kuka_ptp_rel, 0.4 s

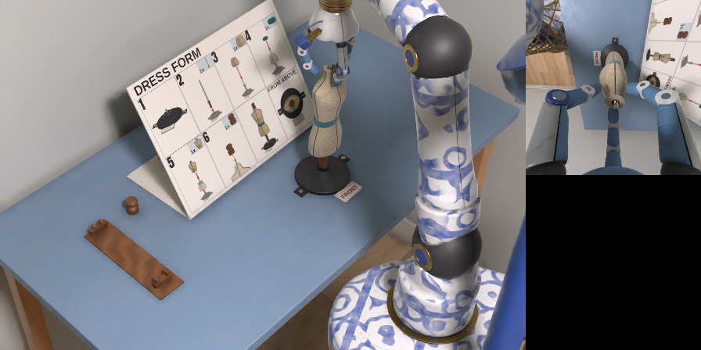R joints 36 11 -10 88 2 81 3, 359 -301 284, -1 0 -100, 64 -77 0, 42, tips 0 -28 146, 25 15 146, -25 15 146. Torso joints 468. Base. Camera 7 972 1288, 26 -67 -70, -93 -36 0

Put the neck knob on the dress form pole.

PTP_REL {A1 0.00, A2 -0.05, A3 -0.06, A4 -1.89, A5 -0.01, A6 1.94, A7 0.00}
GRIP(41.9)
